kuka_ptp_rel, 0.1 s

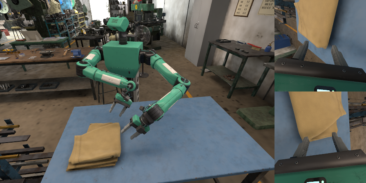R joints 93 -10 -101 76 66 -105 58, 609 113 965, 44 -44 -78, 28 -76 59, 63. L joints 69 46 -68 75 -72 59 -146, 746 236 945, 27 -68 -68, -18 66 -73, 63. Torso joints 618. Base. Camera 1239 418 1564, -82 -20 -54, -23 97 -1

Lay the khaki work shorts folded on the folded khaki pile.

R: PTP_REL {A1 0.82, A2 1.76, A3 1.39, A4 0.31, A5 2.57, A6 0.95, A7 -1.06}
R: GRIP(68.4)
L: PTP_REL {A1 0.85, A2 0.29, A3 -0.06, A4 -0.07, A5 0.47, A6 2.37, A7 -0.51}
L: GRIP(68.2)
SET_torso({t1 0.8})
